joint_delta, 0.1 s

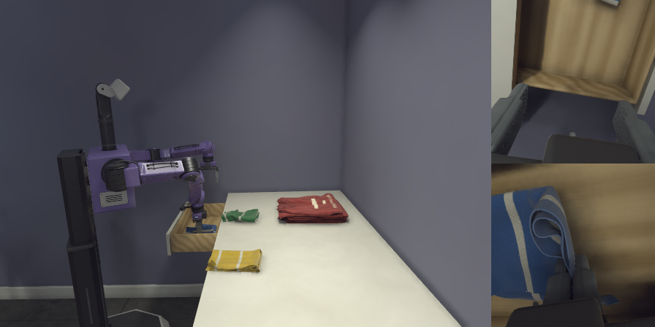R joints 92 -1 50 81 -69 -49 116, 459 57 728, 6 13 -99, -41 -90 -15, 7. L joints 76 45 110 70 -57 -119 -50, 602 310 932, -3 -8 -100, -91 41 0, 89. Torso joints 736. Base. Camera 59 -1595 1456, 38 90 -21, 92 -39 -3

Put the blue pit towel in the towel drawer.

R503523478538439561521499
